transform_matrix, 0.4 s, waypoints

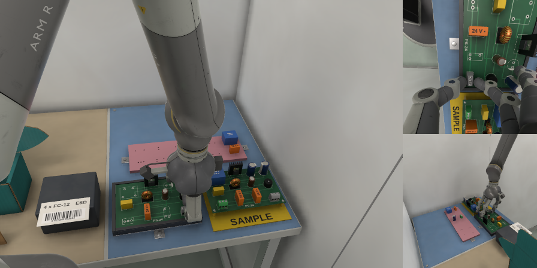R 391 -248 48, 5 1 -100, 99 13 5, 13, tips 0 -19 175, 30 95 177, 0 18 178, -30 95 176. Base. Camera -66 -209 633, 77 -10 -63, -8 -100 6
matrix: -0.128 0.990 0.051 0.391 0.992 0.128 0.009 -0.248 0.002 0.052 -0.999 0.048; gripper: 0.013; thumb: 0.000 -0.019 0.175; index: 0.030 0.095 0.177; middle: 0.000 0.018 0.178; ring: -0.030 0.095 0.176
base: 0.000 0.000 0.000

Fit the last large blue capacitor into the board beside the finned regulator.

matrix: -0.137 0.989 0.052 0.404 0.991 0.136 0.011 -0.250 0.004 0.053 -0.999 0.081; gripper: 0.018; thumb: 0.000 -0.023 0.176; index: 0.030 0.112 0.167; middle: 0.000 0.021 0.178; ring: -0.030 0.113 0.166
